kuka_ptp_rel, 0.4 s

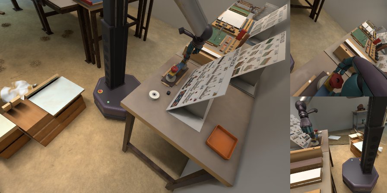R joints 25 88 50 88 -35 40 -93, 448 178 923, 0 -1 -100, -46 89 -1, 51, tips 15 14 124, 24 80 125, 6 79 125, -10 40 63, -21 39 57. Torso joints 927. Base. Camera 794 -558 1412, -39 49 -78, 62 76 17

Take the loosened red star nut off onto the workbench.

PTP_REL {A1 -10.84, A2 -11.30, A3 -17.08, A4 17.32, A5 20.72, A6 -48.83, A7 31.05}
GRIP(50.5)
SET_ring({ring_x 0.0, ring_y 0.0, ring_z 2.7})
SET_little({little_x -0.2, little_y -0.1, little_z 1.6})
